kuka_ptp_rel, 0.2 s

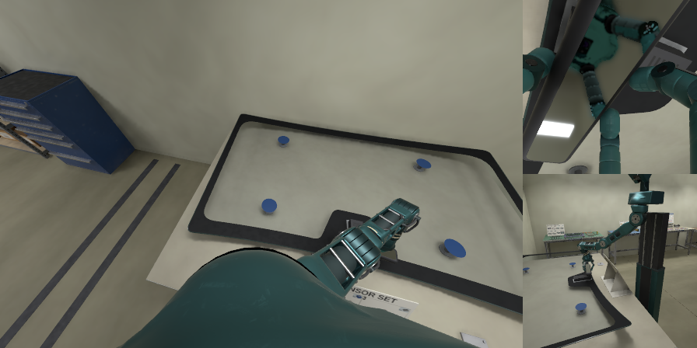R joints 67 47 38 -19 -108 -41, 269 -478 147, 17 -9 -98, 87 -46 19, 57, tips 0 -57 152, 23 13 148, -23 13 148. Torso joints 833. Base. Camera 103 -9 900, 60 -7 -79, -12 -99 0

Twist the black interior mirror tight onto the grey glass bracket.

PTP_REL {A1 0.81, A2 1.19, A3 -2.40, A4 4.30, A5 -1.18, A6 9.92}
GRIP(41.6)
